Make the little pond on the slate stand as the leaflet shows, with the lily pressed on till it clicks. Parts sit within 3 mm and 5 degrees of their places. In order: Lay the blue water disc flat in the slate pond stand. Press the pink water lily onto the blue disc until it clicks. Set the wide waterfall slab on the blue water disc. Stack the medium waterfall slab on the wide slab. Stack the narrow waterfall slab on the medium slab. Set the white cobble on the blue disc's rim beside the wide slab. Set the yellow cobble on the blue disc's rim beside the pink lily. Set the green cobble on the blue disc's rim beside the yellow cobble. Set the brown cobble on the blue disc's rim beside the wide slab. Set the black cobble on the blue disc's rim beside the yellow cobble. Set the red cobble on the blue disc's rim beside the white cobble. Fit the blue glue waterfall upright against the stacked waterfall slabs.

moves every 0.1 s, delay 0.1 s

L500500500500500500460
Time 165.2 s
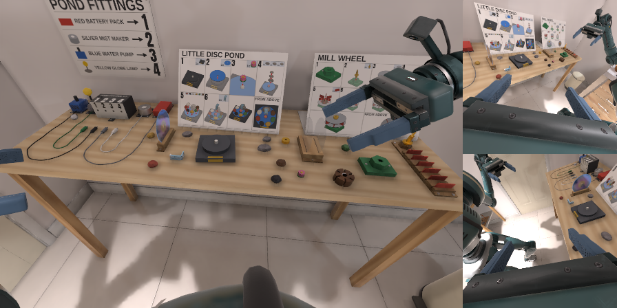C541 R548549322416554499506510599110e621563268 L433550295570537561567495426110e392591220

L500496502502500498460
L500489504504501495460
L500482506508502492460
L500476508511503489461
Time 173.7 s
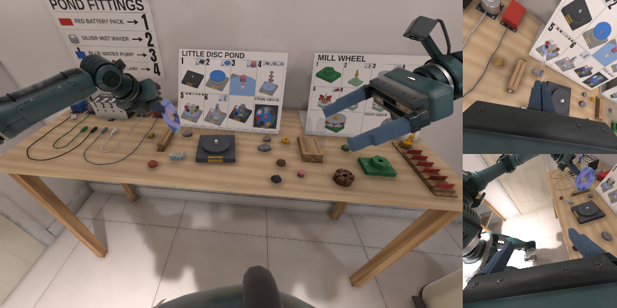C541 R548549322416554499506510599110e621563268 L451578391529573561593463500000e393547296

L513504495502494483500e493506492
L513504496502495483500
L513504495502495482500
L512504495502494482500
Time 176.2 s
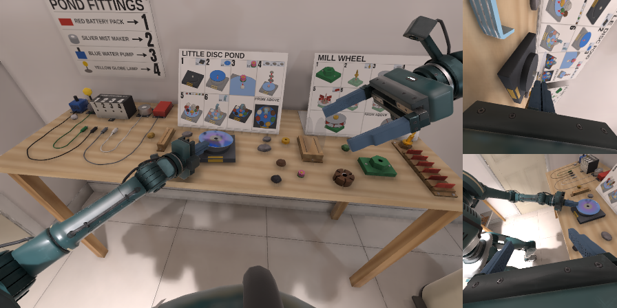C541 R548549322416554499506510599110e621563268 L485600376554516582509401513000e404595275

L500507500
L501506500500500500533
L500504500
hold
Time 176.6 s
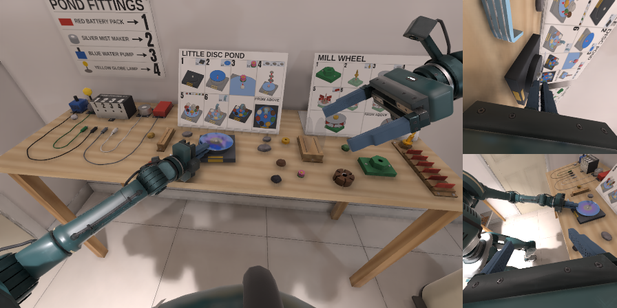C541 R548549322416554499506510599110e621563268 L485602377554516582509401513010e405596275

hold
hold
hold
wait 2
R504503504499504499460 L495496491
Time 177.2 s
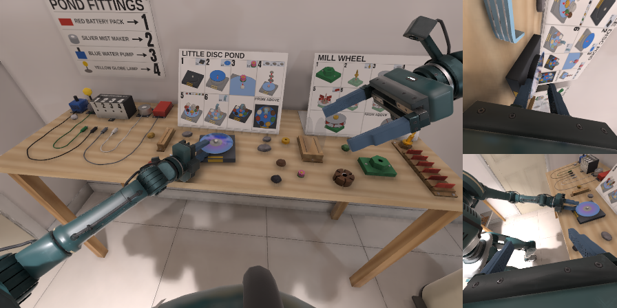C541 R548549322416554499506510599110e621563268 L485602377554516582509401513033e405596274

R509506509498508498460 L491490483
R514508513498512497460 L500480486500502502500
R517510516497515496460 L516474492501504505500
R520512518497517495460 L535484493502506509500
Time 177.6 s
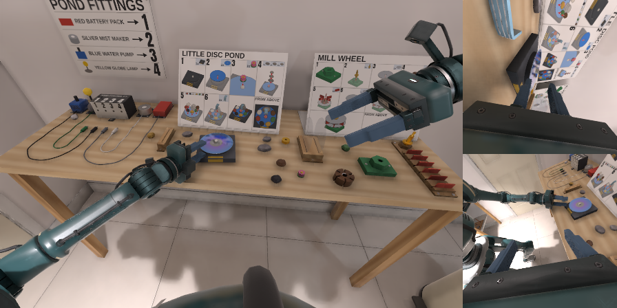C541 R551551326418556507517512598091e623563266 L483598372555517582511401513033e401593272

R520512518497517495500 L549498492502509512500
R520512518496517496500 L556505491503510514500
R521512518496518496500 L555506491503511515500e528498528
R521512518497518495500 L550505490503511515500e527494527
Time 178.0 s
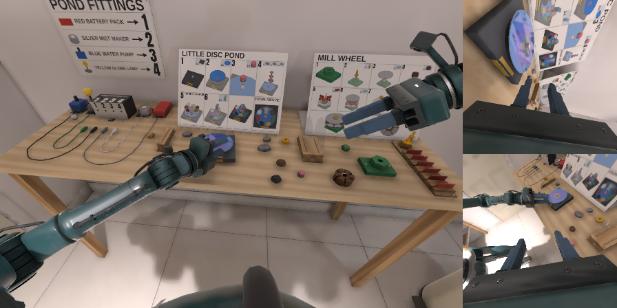C541 R560556333426563524542515590055e626561261 L502595368561524576528404507033e407591283

R521512518497517495500 L545505491503511515500
R521512518496517495500 L539505493503511515500
R521512517496517495500 L533504494503511515500
R521512517497517495500 L527503495503511515500
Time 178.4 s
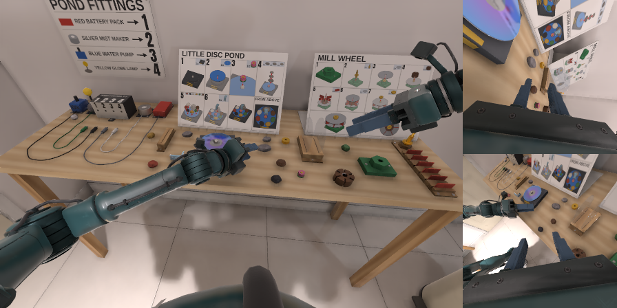C541 R569562341439570538565516574051e628559259 L522597364566535567550413496033e418587295

R521512517497518495500 L523503495503511515500
R522512517497518496500 L520503496503511516500
R521512516497517496500 L519502496503510515500
R522512516496517495500 L519502496503510515500
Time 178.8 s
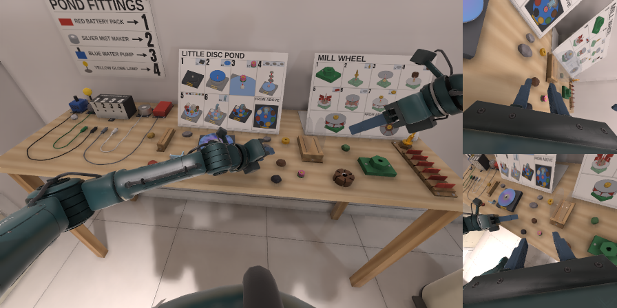C541 R579567349456576548583514554051e628558259 L533599362567547558567428482033e425577305

R521512516496517495500 L519503495503511515500
R522512516497517495500 L518503496503511515500
R521512515497517495500 L518502496503511515500
R521512515496518495500 L518502496503511515500
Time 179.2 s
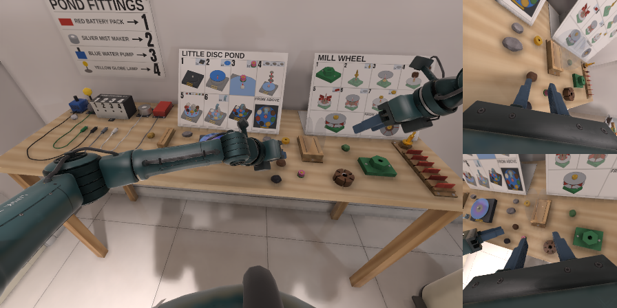C541 R588573356475581553595510530051e627558262 L542600359563559550577446466033e434568311

R522511515496518495500 L518502496503511515500
R521511514497516496500 L518503496503510515500
R520511513497515496500 L518502496503510516500
R515508510498512496500 L518502496503511515500
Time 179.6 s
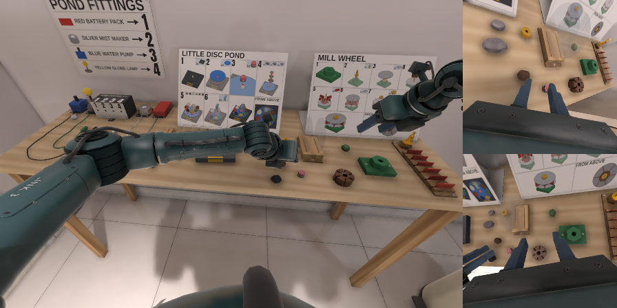C541 R598578362494585552600504504051e624557267 L549602358555571544581467451033e446559315

R510505507498509497500 L518502496503511515500
R506503503 L517502496503510515500
L516501497503509514500
R500500500 L512501498503508511500
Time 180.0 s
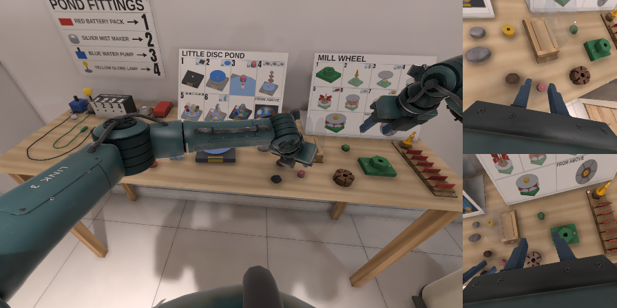C541 R603580365505587549600500490051e622557270 L557603356544580540577489437033e460553315

L508501498502506508500
L504501499
hold
L500500500
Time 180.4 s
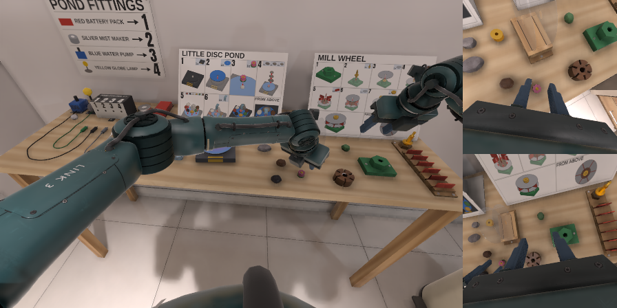C541 R603580365505587550600500490051e622557270 L561604355538584538571500430033e468550314

hold
hold
L500507500
L499514500
L499518499
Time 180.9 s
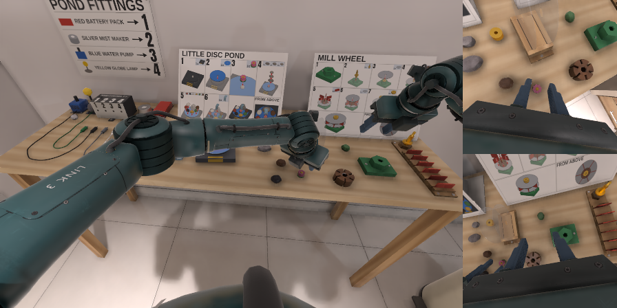C541 R603580365505587550600500490051e622557270 L561606355538584538572500430033e468551314

L498519499
L499517500
L499513500
L500506500
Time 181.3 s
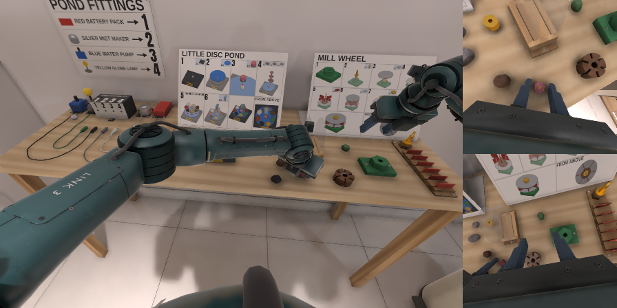C541 R603580365505587550600500490051e622557270 L561613355538584538572500430033e468555313

L500502500
hold
L500500500500500500467
hold
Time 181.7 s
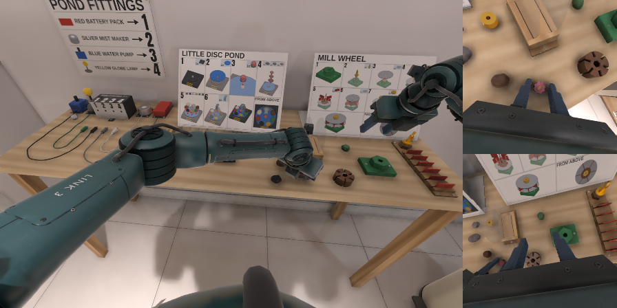C541 R603580365505587550600500490051e622557270 L561614355538584538572500430033e468556313

hold
hold
hold
hold
L499488500
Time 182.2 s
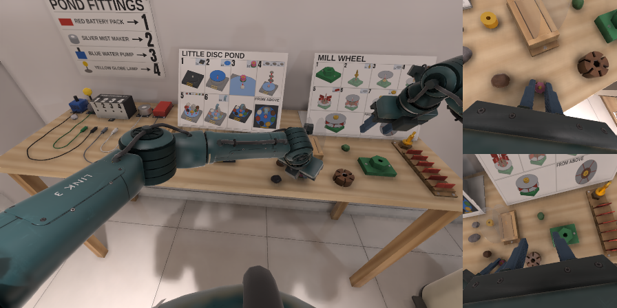C541 R603580365505587550600500490051e622557270 L561614355538584538572500430019e468556313

L495477502
L481475509500497500500
L465481517500494500500
L455488521500493500500
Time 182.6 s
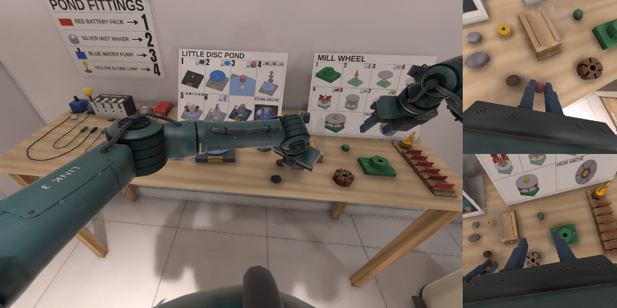C541 R603580365505587550600500490051e622557270 L555606358537584540574500432019e464552315

L450494522499493500500
L449496523500493500500
L450496524500492501500
L451496523500492501500e467492499
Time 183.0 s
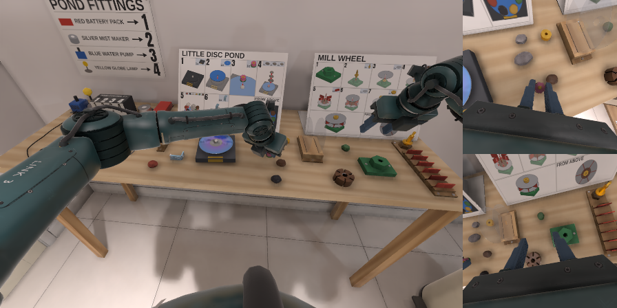C541 R603580365505587550600500491051e622557270 L533603368532584544581500441019e447550317

L450496523500493500500
L449496523500493500500
L450496522499492500500
L452496522500492500500
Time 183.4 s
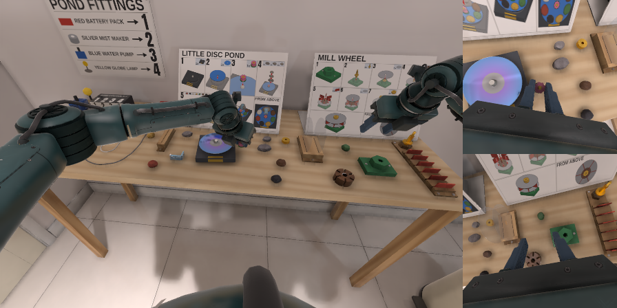C541 R603580365505587550600500491051e622557270 L511601378527584547587500450019e432548316

L454497521500493500500
L463498517500495500500
L475498511500496500500
L487499506
